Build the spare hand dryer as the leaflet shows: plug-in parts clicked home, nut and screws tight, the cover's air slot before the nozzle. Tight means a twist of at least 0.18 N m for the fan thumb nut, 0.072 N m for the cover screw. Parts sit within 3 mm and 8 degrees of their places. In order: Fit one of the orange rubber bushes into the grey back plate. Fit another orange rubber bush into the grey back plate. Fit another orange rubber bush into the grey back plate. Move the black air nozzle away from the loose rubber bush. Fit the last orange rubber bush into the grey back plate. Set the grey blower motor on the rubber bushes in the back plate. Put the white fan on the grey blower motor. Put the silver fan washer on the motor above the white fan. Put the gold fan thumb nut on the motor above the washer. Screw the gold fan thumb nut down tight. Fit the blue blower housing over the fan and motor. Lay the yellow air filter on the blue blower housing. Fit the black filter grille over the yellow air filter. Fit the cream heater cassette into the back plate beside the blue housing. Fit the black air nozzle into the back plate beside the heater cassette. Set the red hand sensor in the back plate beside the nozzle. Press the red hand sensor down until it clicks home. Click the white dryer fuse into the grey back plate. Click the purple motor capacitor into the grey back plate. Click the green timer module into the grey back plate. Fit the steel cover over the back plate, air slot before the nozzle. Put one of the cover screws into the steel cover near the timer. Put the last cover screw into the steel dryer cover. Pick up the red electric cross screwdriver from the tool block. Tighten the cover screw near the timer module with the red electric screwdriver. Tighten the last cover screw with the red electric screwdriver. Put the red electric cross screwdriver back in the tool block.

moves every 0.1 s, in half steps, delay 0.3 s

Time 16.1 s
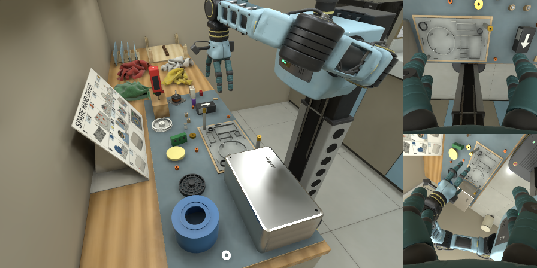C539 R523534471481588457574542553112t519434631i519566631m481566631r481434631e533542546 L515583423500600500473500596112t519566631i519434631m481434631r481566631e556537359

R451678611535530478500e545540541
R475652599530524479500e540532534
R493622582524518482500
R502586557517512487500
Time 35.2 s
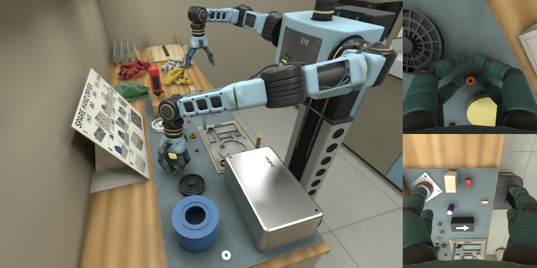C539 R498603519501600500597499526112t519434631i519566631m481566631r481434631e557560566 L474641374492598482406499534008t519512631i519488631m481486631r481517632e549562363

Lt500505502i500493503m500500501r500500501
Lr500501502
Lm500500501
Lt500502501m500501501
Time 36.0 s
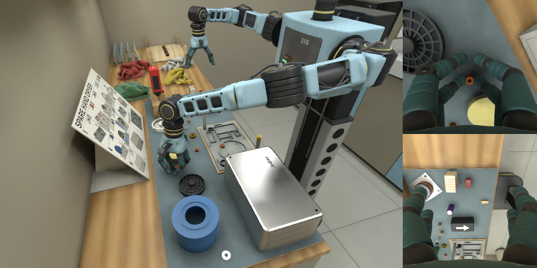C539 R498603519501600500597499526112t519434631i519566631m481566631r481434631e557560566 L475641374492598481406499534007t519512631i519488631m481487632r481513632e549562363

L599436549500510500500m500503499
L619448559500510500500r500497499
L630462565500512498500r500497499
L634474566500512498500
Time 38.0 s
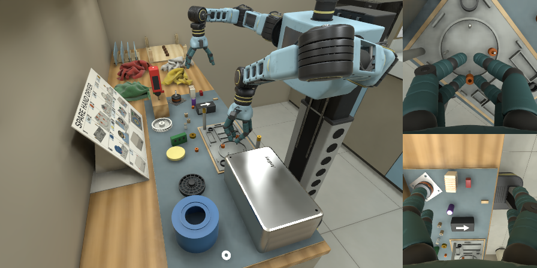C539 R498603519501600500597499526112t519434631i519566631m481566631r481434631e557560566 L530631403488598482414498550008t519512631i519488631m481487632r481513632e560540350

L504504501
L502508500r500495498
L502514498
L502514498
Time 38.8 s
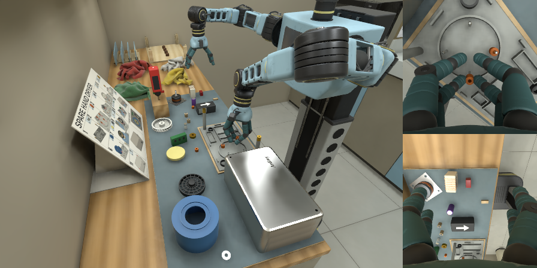C539 R498603519501600500597499526112t519434631i519566631m481566631r481434631e557560566 L530634403489598481414500550008t519512631i519488631m481487631r481512631e559541351

hold
L502500498
L502510498
L502522498
L502528498m500506498r500494497
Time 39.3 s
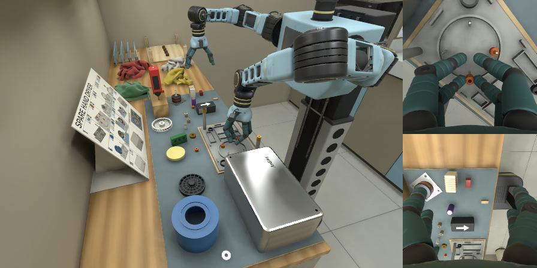C539 R498603519501600500597499526112t519434631i519566631m481566631r481434631e557560566 L531634403489598481414500550008t519512631i519488631m481488631r481512631e559541351

L502528498
hold
L504510501
Lm500507498r500494498
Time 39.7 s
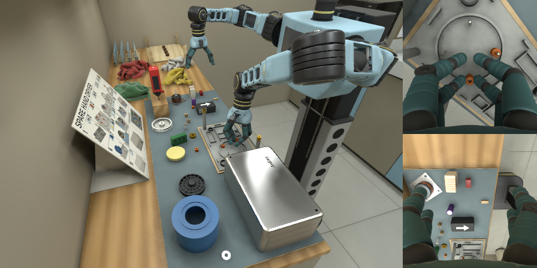C539 R498603519501600500597499526112t519434631i519566631m481566631r481434631e557560566 L530636403489598481414500550008t519512631i519488631m481488631r481512631e558543351

hold
hold
Lt500505500i500495500m500502498r500499498
Li500494500m500500498r500500498
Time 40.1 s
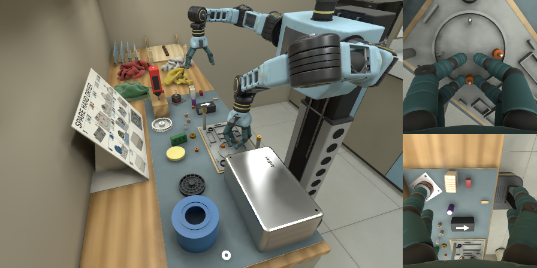C539 R498603519501600500597499526112t519434631i519566631m481566631r481434631e557560566 L531639403489598481414500550008t519512631i519488631m481487631r481512631e557544352

Lr500501499
Lt500502500m500499499
L502498498m500499500r500501500
Lm500498500r500502500
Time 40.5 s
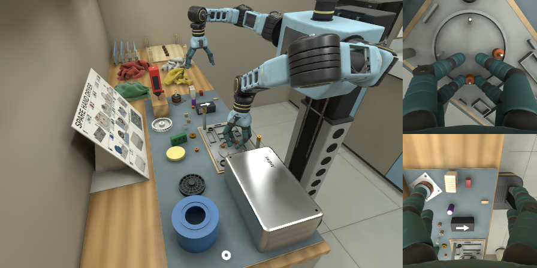C539 R498603519501600500597499526112t519434631i519566631m481566631r481434631e557560566 L531639403489598481414500550016t519516631i519484631m481486630r481514630e557544352

Lm500497501r500503501
hold
hold
L502480498
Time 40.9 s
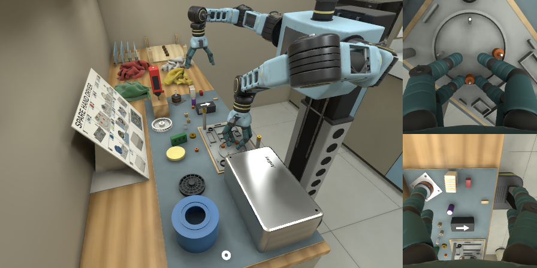C539 R498603519501600500597499526112t519434631i519566631m481566631r481434631e557560566 L531639403489598481414500550019t519518631i519482631m481485630r481515630e557544352

L496458497500498500500t500503500i500497500m500496501r500504501
L469444492500492500500r500504500
L435444486500482498500i500497500
L404460480500474498500m500498500r500502500e491496517
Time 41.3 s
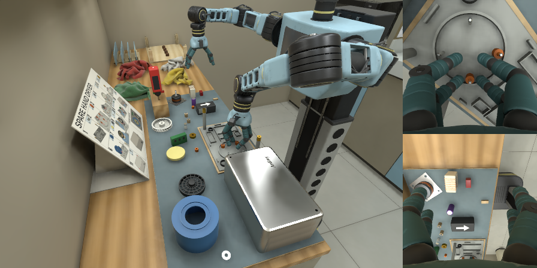C539 R498603519501600500597499526112t519434631i519566631m481566631r481434631e557560566 L530637403489598481413500550020t519518631i519482631m481482631r481518631e558543351

L388476477502470498500e481508527
L380494478502468500500
L380508478502468500500
L386522477502470502500
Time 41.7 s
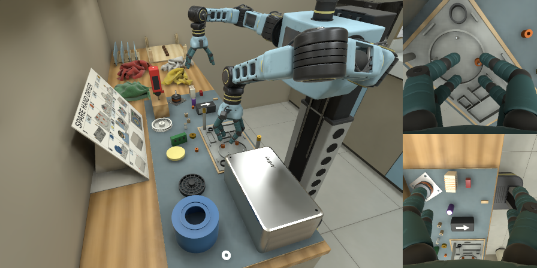C539 R498603519501600500597499526112t519434631i519566631m481566631r481434631e557560566 L520630401492598480409501542025t519521631i519479631m481479631r481521631e558541351

L400534479502472502500
L428542484502480502500
L455544490500488502500
L479532494499494504500
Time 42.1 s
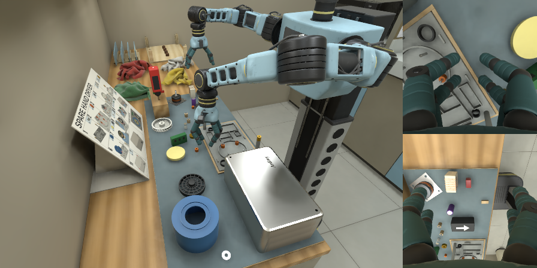C539 R498603519501600500597499526112t519434631i519566631m481566631r481434631e557560566 L501631398496598480403502525025t519521631i519479631m481479631r481521631e553546358

hold
L500506498
hold
hold
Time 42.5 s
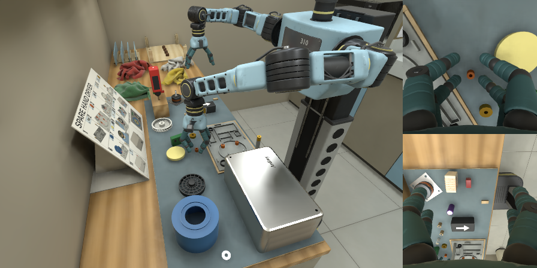C539 R498603519501600500597499526112t519434631i519566631m481566631r481434631e557560566 L493637396498598480402501517025t519521631i519479631m481479631r481521631e550553363

hold
L502508498
L504514499
L504520499
L504520499
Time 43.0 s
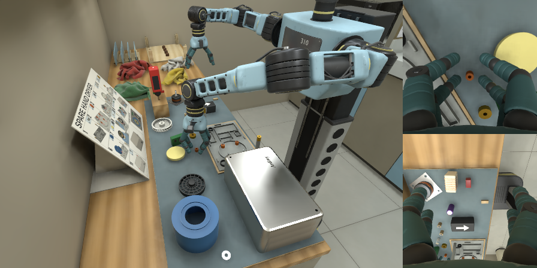C539 R498603519501600500597499526112t519434631i519566631m481566631r481434631e557560566 L493638396497598480401500517025t519521631i519479631m481479631r481521631e550553363

L502514498
hold
hold
Lt500495500i500505500m500505500r500495500
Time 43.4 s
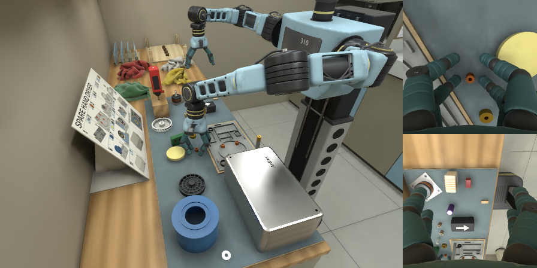C539 R498603519501600500597499526112t519434631i519566631m481566631r481434631e557560566 L493641396497598480401500517025t519521631i519479631m481479631r481521631e549555363

hold
Lt500495500i500505500r500495500
Lt500495500i500505500m500506500r500495500
Li500505500m500506499r500495500
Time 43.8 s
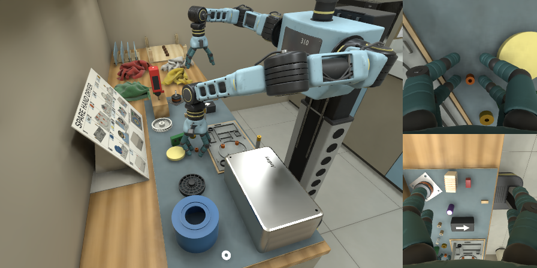C539 R498603519501600500597499526112t519434631i519566631m481566631r481434631e557560566 L493641396497598480401500517021t519518631i519481631m481479631r481520631e549555364

Lm500507499
Li500502500m500507499
Lm500507499
R502498498 Lm500507499
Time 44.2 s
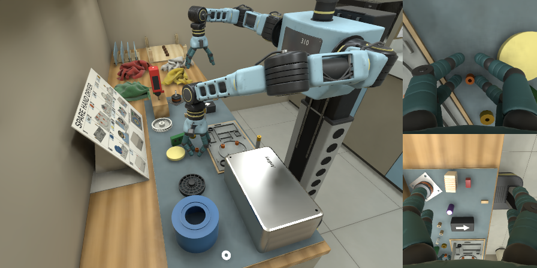C539 R498603519501600500596499526112t519434631i519566631m481566631r481434631e557560566 L493641396497598480402500517011t519513631i519486631m481480632r481514631e549555364

Lm500507499
Lm500508499
hold
Lm500509498
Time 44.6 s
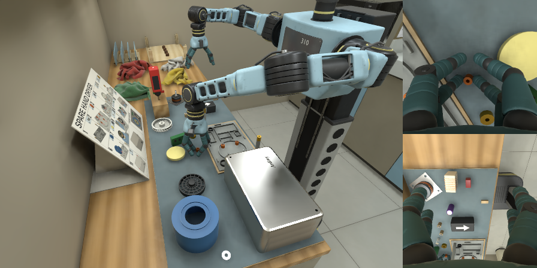C539 R498603519501600500596499526112t519434631i519566631m481566631r481434631e557560566 L493641396497598480402501517008t519512631i519488631m481483632r481512631e549555364

Lm500509498
hold
Lm500508498
L502496498m500508498
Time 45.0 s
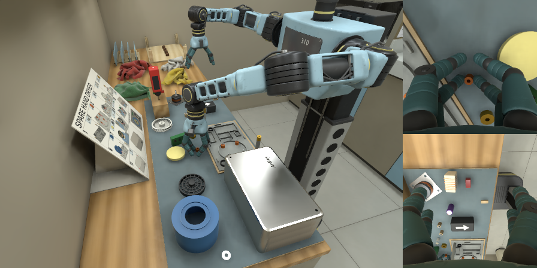C539 R498603519501600500597499526112t519434631i519566631m481566631r481434631e557560566 L493641396497598480402501517008t519512631i519488631m481485632r481513631e549555364

L507476497500504502500m500508497
L520454492500510500500r500498499
L546436480500520500500r500496499
L575436471500532498500r500495498
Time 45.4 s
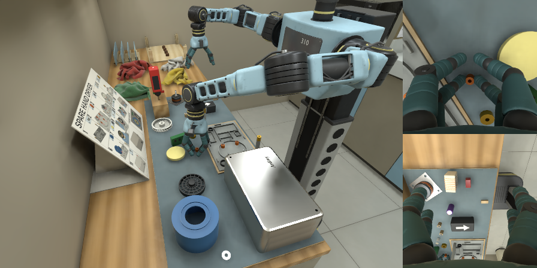C539 R498603519501600500597499526112t519434631i519566631m481566631r481434631e557560566 L493641396497598480402500517008t519512631i519488631m481488632r481514632e549555364

L592448462502540498500m500504498r500494498
L601466460502544498500
L599482459501544496500m500503499r500493498e565468427
L592496464501542496500e558478440
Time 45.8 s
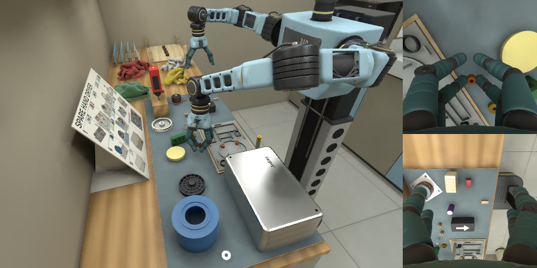C539 R498603520501600500597499526112t519434631i519566631m481566631r481434631e557560566 L498633394495598481404500526008t519512631i519488631m481490631r481515632e553549357

L572510473501534496500m500503499r500492498
L552518481500524498500
L531516487m500503498r500493497
Lr500493497
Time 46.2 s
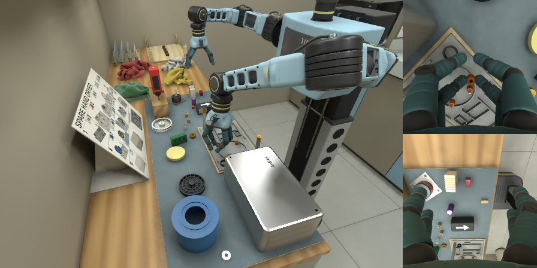C539 R498603519501600500596499526112t519434631i519566631m481566631r481434631e557560566 L515629387490598483414500551008t519512631i519488631m481489631r481514632e566542342

hold
hold
hold
L506488501500510500500
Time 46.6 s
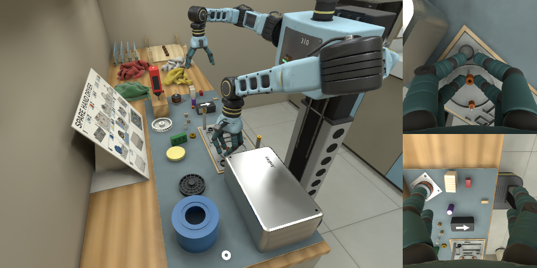C539 R498603519501600500597499526112t519434631i519566631m481566631r481434631e557560566 L519631385489598484418500558008t519512631i519488631m481487631r481512631e567542340

L509476504500524500500m500506499
L517474509500544500500
L522480512500560500500
L526490515500570498500m500506498
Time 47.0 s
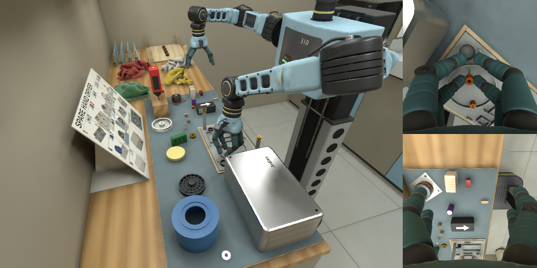C539 R498603519501600500597499526112t519434631i519566631m481566631r481434631e557560566 L520631385489598485420501560008t519512631i519488631m481487631r481512631e568542340

L528496515500576498500
L526498515500578500500e519500487
L526500515500578500500m500507497e521498484
L526502515500578500500e519498487
